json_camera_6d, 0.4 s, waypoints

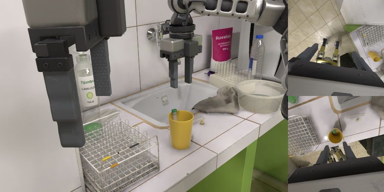R 103 -42 710, 5 92 38, 79 -27 54, 44. L -60 11 286, 5 92 38, 9 -39 92, 110. Camera 447, -5 -92 -38
{"right": {"position": [0.103, -0.042, 0.710], "rotation": [-0.606, -0.274, 0.747, 0.794, -0.269, 0.545], "gripper": 0.044}, "left": {"position": [-0.060, 0.011, 0.286], "rotation": [-0.995, 0.012, 0.098, 0.086, -0.387, 0.918], "gripper": 0.110}}

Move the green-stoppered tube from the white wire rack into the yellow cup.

{"right": {"position": [0.108, -0.053, 0.699], "rotation": [-0.605, -0.278, 0.746, 0.795, -0.268, 0.545], "gripper": 0.044}, "left": {"position": [-0.060, 0.011, 0.287], "rotation": [-0.995, 0.012, 0.098, 0.086, -0.387, 0.918], "gripper": 0.110}}
